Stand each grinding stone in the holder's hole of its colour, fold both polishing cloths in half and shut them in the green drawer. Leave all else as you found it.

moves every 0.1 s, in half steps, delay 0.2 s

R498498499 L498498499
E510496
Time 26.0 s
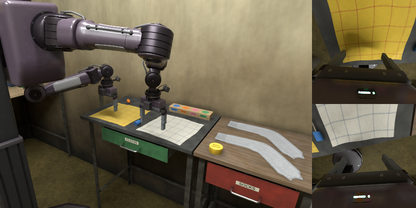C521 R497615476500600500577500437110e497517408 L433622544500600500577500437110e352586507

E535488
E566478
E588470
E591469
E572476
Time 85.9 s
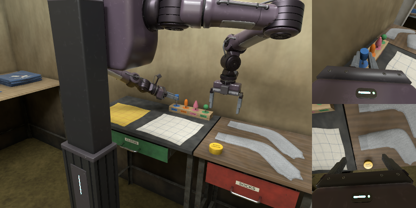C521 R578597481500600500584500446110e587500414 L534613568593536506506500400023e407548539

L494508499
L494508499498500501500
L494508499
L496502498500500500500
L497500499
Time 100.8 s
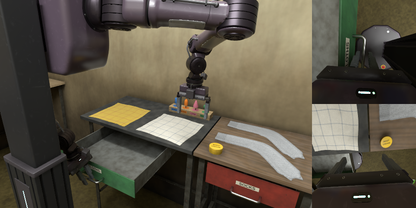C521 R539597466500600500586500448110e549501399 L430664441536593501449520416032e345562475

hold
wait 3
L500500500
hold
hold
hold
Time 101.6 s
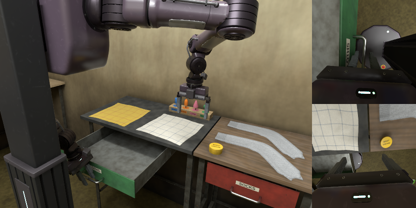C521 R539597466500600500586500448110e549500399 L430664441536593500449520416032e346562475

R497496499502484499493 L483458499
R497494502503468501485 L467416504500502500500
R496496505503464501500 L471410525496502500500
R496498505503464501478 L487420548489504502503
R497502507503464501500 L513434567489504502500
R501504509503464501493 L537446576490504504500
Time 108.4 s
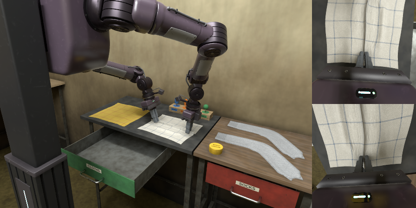C521 R541634495491599506558500582002e543516434 L502633524530593478442500419004e413547510

hold
hold
R493466497507500493500e512478481 L493468497507500496500
R491434496514500489500e523460458 L490436495513500490506
R483420492518500487500 L479420489518500487500
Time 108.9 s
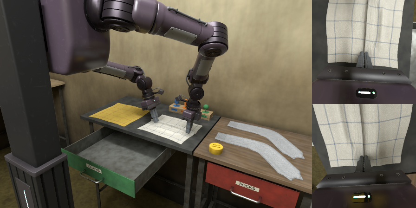C521 R541633495491599506558500582002e544516433 L502633524530593478442500419002e413548510

R475418487521500485500 L473418486521500485500
R464422484523500484500 L462424484523498484500
R455434483523498484500 L451432481524498483500
R453448484521498485500 L451448481521498485500
R459464487516498488500 L456464482514498489500
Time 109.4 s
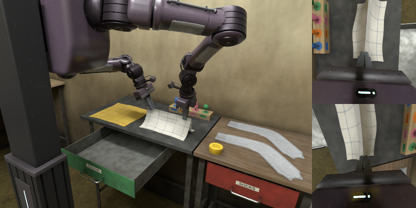C521 R536613493504597524556478580002e550506414 L496613521542591495444522420002e392556511

R471480492510498494500 L469480488509498492500
R485490495505498497500 L482490494505500497500
R493496497 L492496498503500498500
L497498499502500499500
hold
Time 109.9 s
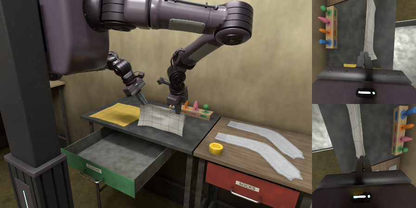C521 R527604490512592537552463577002e550504405 L487604517550586507448537423002e375558510

hold
hold
R461500491507498496500 L458500489507498496500
R424500483511496491500e502510503 L420502477512496493500
R407500475511496491500e499516510 L403502468511496491500
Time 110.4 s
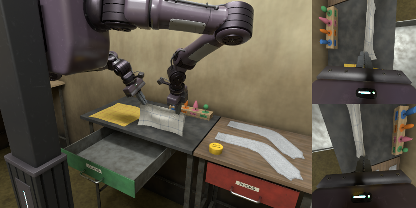C521 R526604490513592538552462576002e550504404 L486604517551586508448538424002e375558510

R409504474510496494500e498518515 L405506467509496492500
R417522472 L412522468
R424538472502498499500 L422538468502498499500
R436556469 L435554467
R450568465500498500500 L448568466500498500500
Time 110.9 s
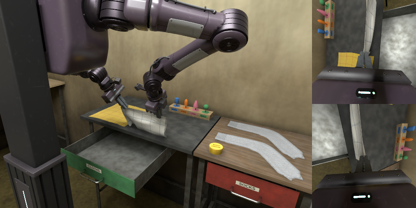C521 R502608482516588545547453575002e549509407 L461607508555582517453547425002e345550507

R465580465497498502500e485550518 L463582467497498502500
R475586466493498504500e482556504 L475586466493498504500
R474584457491500505500e480552498 L474580457491498505500
R469574446491500508500e480544498 L466572446490500506500
R460562435491500508500e480542487 L460562435490500506500
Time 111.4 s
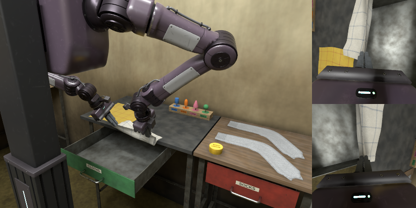C521 R491629473514590541547457577002e545522414 L450629499553584514453543423002e337548502

R456556429490500506500e479540485 L454556430490500506500
R456556429490500506500e479538492 L454556430488500507500
R457560430488500507500e474542485 L456560433488500507500
R458562432488500507500e473542484 L457562435489500509500
R460558435488500507500 L461558437489500509500
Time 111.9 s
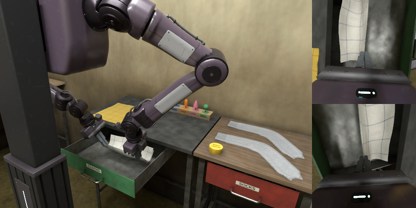C521 R480646455507594533550468581002e539534411 L439646481548588505450531419002e337551495

R467548447490500506500 L467548450490500506500
R477534463493500504500 L474534462493500504500
R486520478 L486520478497500502500
R493510488498500501500 L494510490498500501500
L495504496
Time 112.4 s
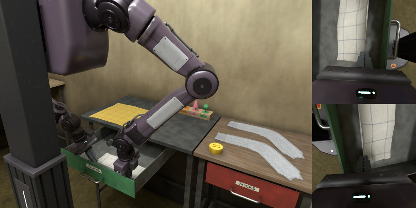C521 R472660441502597524551478583002e533544409 L430659467543590497449522417002e338555489

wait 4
R502500499 L500500500
hold
L500500500
hold
hold
R499498498499500498510 L499498498500500500510
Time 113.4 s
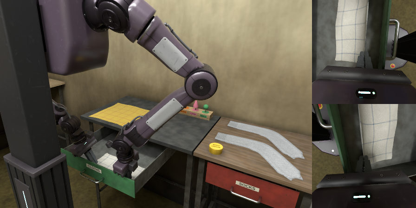C521 R472661441502597524551479583002e532544409 L430660466542591497449521417002e338555488

R499498498499500498522 L499496498500500500522
R499496498
L497496499
hold
hold
hold
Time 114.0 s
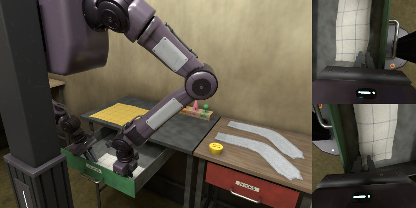C521 R472660440502597523551479583018e532544409 L430660466542591497449521417011e338555489

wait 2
R514458508499498510500 L498460520501500502500
R528418523498496520500 L496422543500500504500
R526416550498498520500e545428482 L496420561499500506500
R515430573499498517505e529452508 L496436578499500506505
R507440592500498514500 L495446590
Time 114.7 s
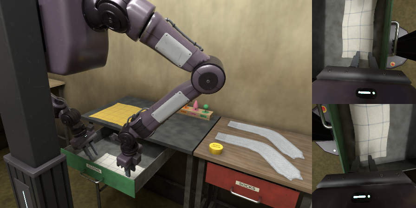C521 R475651443495597522551483584024e538536405 L430651471541591497449520417024e334551492

R503450597497498511507 L492454594500498504507
R498456600499498510500 L493460596499498506500
R496462601499500510505 L496464596499500506503
R495468602498500508500e493502572 L497468598500500507500
R494472605500498507500e487502578 L495472599500500507500
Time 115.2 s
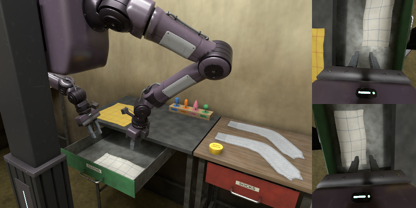C521 R477636467482596521552491585031e542529412 L428636495537593497449517416031e331541503

R492474606500498507500e482502577 L497476601500498507500
R491478604499500506503 L497480601498498508504
R490480605500500504500 L498480600498500508500
R489482603500498504500 L498482600501500509500
R490486605500498504500 L499486602500498512500
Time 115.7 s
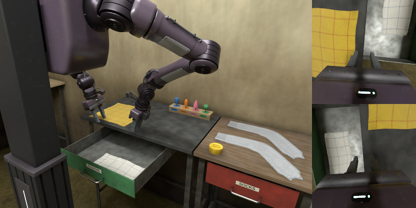C521 R475628497475595520552496586036e538530432 L427629524530595496448513415037e336538512

R490490605501500506504 L502490602500498512503
R488494606501500506500 L504494601498498513500
R487498600500500504500 L503498597498498515500
R489502582499500503500 L507504576501498516500
R494506555 L507508550501498516500
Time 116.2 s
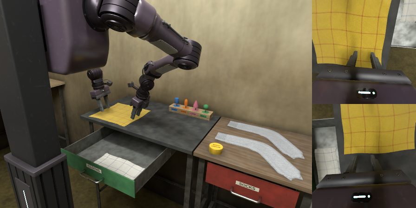C521 R471626527470593519551499586040e525531453 L427626553521598495448507415040e349539522

R496506528501500502500 L504504526500498512500
R497502511 L503500508
L500500500
L499498498501500502500
hold
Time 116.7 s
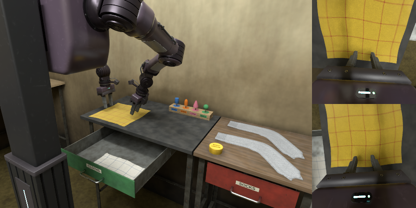C521 R469627542468593518551501586040e514531464 L428628566510599494449500414040e364539528

R502500499
hold
hold
hold
hold
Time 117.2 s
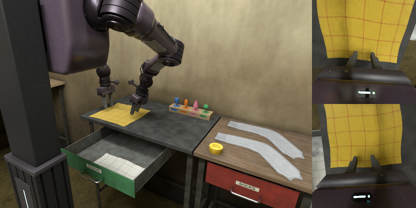C521 R469627542468593519551500586040e513531464 L428628567509599494449500414040e364539528

R501498494 L500498496
L501498494
R501498494
hold
hold
hold
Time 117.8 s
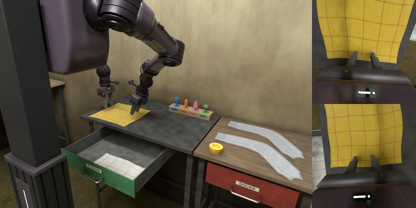C521 R469627541468593519551500586040e514531464 L428628566509599494449500414040e364539528

R502514496 L502514496
R503528493 L505528497
R503528493500502500500 L504528495500502500500
R502518496 L501518497
R501510497 L501510497
R500504496500500500496 L501504497502500499496
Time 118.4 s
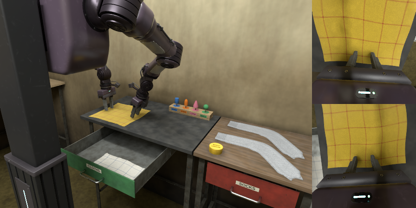C521 R470632541468593519551500586040e512533464 L429633566509599494449500414040e366540527

L499504498
R500504496500500500500
hold
R501504497500500500496 L501504497
L499504498500500500496
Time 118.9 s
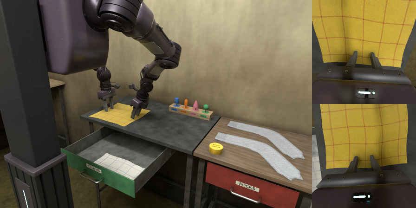C521 R470633541468593519551500586037e511533464 L429634566509599495448500414040e366540527

R502504496500500500496
L499504498501500502496
R502504496500500500496
L499504498500500500496
R502504496501500497496
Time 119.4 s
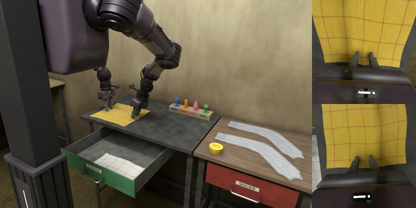C521 R470633541467593519551500586030e511533464 L429634566509599495448500414030e367540527

Re497494507 L498504497500500500496
R502504496500500500496
L499504498500498500496
R503504498500502500496
L499504498500500500496
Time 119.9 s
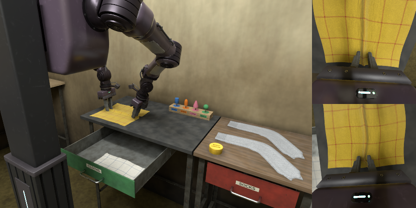C521 R470633541467593519551500586019e511532464 L429634566509599495448500415023e367540527

R503504498499500498496
L498504497500500500496
R503504498500500500497
L498504497501500502497
R502504496502502499497
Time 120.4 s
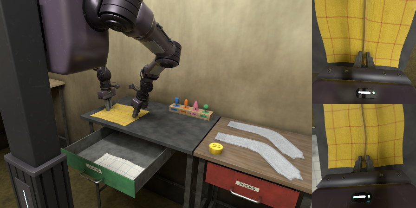C521 R470633541468593519551500586012e511532465 L429634566510599495448500414013e367540527

L499504498500500500497
R502504496499500498497
L499504498500500500497
hold
hold
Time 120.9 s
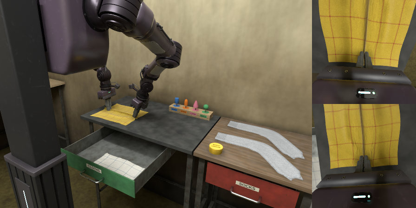C521 R470633541468593520551500586002e511533464 L429634566509599495448500414003e367540527

R503484493503500498500 L500486496503500498500
R502456492509500495506 L499456494509500495500
R502432487514500492500 L498432489515500491506
R499426479517500489500 L497426480517500489500
R500430474519500488500 L497430476520498490500
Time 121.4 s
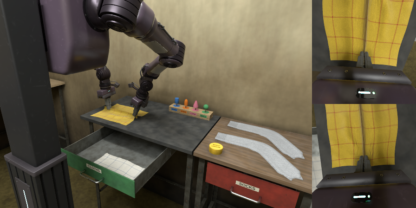C521 R470629541470593522551496586002e516531462 L429630566511599497448504415002e362540527

R502436468519500488500 L499436472520498490500
R502444461520500487500 L501442464520500487500
R505452455520502487500e541482456 L503450456520502487500
R505462455517500489500e533482463 L503460456517500489500
R503472463514500492500 L500470462514500492500
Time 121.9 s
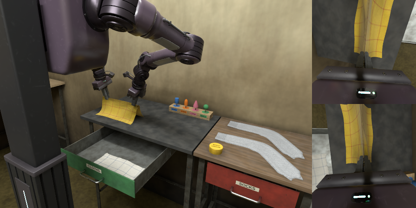C521 R470611533480590539550475583002e530526451 L429612559522596516450525417002e344534522

R500484474509500495500 L501482476509500495500
R500492486505500497500 L502492487505500497500
R503498493
hold
hold
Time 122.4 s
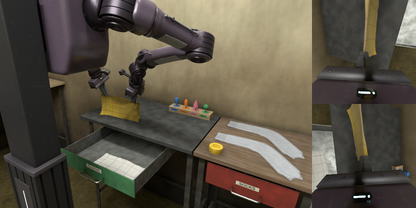C521 R471604525486586549548463579002e537523443 L430604551528592526452537420002e336530519

hold
R501498490 L499498491503500501500
R507500458507500496500 L505500459508500497500
R514502423512502493500 L512500424512500493500
R514502404512502493500 L513500407512500493500
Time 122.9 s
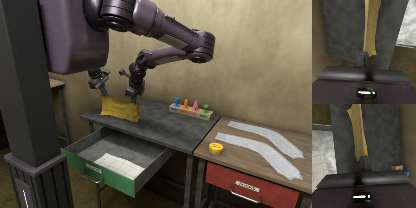C521 R471604525486586549548463579002e537523442 L430605550529592527452538421002e335530519

R510506402510500494500 L511506404510502494500
R508522410e518494435 L508522410e492510484
R506540419e510498447 L504540420e500516488
R497558431e500512465 L498558433
R489570444 L489570444
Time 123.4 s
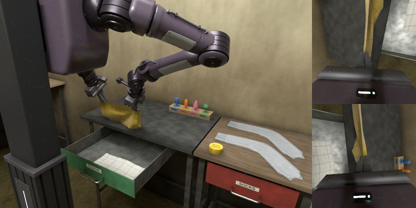C521 R474606501491582556546453576002e544523423 L433607527533588534454547425002e331531513

R484580456497500502500 L483580457497500502500
R481584462493500504500 L478586464493500504500
R474580457491502505500 L474582457491500505500
R468570449490502506500e479536511 L466572448491500505500
R461562437490500506500e479532508 L459564438490500506500
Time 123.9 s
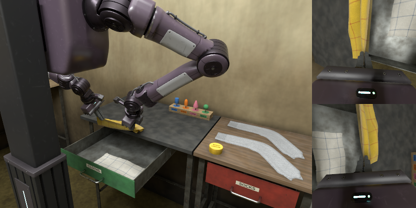C521 R472624488489583555546455577002e541530418 L431624514532589532453544424002e333538509

R458554432490500506500e479532501 L458556432490500506500
R457554430490500506500e476538484 L455554431491500508500
R457556430488500507500e472542473 L455556431489500509500
R458556432488500507500 L458558432488500507500
R460556435488500507500 L457556435488500507500
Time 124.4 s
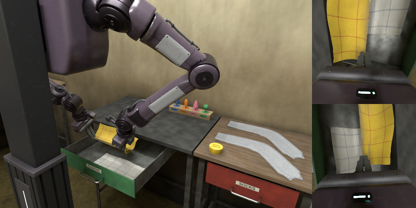C521 R461644470484587546549467581002e535540418 L420645496526594523451533420002e333543504

R467546447490500506500 L466544448490500506500
R477532463491500505500 L475532464493500504500
R488518477 L486520478495500503500
R494508487 L493508488
R499504494
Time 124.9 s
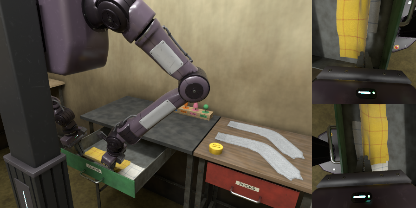C521 R451657454478590537551478583002e528549414 L410658480521597513449522417002e334547499

hold
L498500501
hold
R500498500499500498510 L500500500501500502510
L499498498
R502496499500500500522 L499496498500500500522
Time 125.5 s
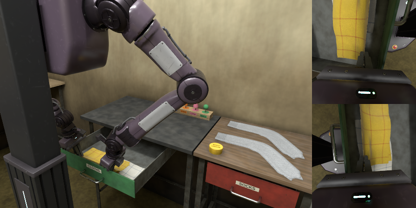C521 R450659453478591536551479583002e527550414 L409659479520597512449521417002e334548499

L499496498
R499496498
hold
L500498500
hold
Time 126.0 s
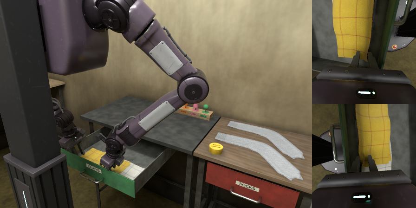C521 R450658453478591536551479584024e527549414 L409659479520597512449521417024e334548499

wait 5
R498500501
L500500500
hold
hold
hold
R507454500500502500505e524476497 L504458495499500498500
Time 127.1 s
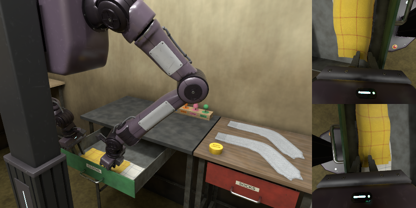C521 R450658453478591536551479584024e527549414 L409659479520597512449521417024e334548499

R515408502500502500510e547450485 L510420486497502495500
R533398503e553436472 L517416466496502493500
R548406506500498500516e552428463 L522430444496502493500
R563414511e548420456 L527454422495502491500
R567426510500500500500e540422454 L530482411495502491500
